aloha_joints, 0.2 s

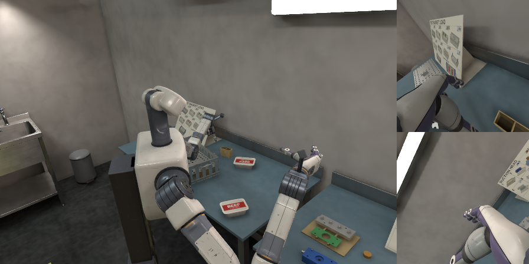R joints 36 41 -8 120 -98 51 -93, 534 -133 508, 4 100 6, 99 -3 -13, 96, tips 15 -12 123, 21 106 124, 4 106 125, -13 107 122, -28 104 102. L joints 24 43 45 60 -10 -74 49, 388 840 143, 21 4 -98, 19 -98 0, 96, tips 15 11 123, 24 -104 125, 7 -104 125, -10 -40 66, -22 -39 60. Torso joints 843. Base. Camera 78 -978 1013, 11 91 -41, 98 -15 -9
[0.427, 0.755, 0.787, 1.046, -0.167, -1.285, 0.849, 1.00, 0.015, 0.011, 0.123, 0.024, -0.104, 0.125, 0.007, -0.104, 0.125, -0.010, -0.040, 0.066, -0.022, -0.039, 0.060, 0.623, 0.720, -0.143, 2.089, -1.710, 0.885, -1.625, 1.00, 0.015, -0.012, 0.123, 0.021, 0.106, 0.124, 0.004, 0.106, 0.125, -0.013, 0.107, 0.122, -0.028, 0.104, 0.102, 0.843, 0.000, 0.000, 0.000]

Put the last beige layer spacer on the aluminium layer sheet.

[0.456, 0.675, 0.778, 1.095, -0.278, -1.286, 1.056, 1.00, 0.015, 0.010, 0.124, 0.024, -0.104, 0.125, 0.007, -0.104, 0.125, -0.010, -0.040, 0.066, -0.021, -0.039, 0.060, 0.623, 0.720, -0.143, 2.088, -1.709, 0.885, -1.626, 1.00, 0.015, -0.012, 0.123, 0.021, 0.106, 0.124, 0.004, 0.106, 0.125, -0.013, 0.107, 0.122, -0.028, 0.104, 0.102, 0.843, 0.000, 0.000, 0.001]
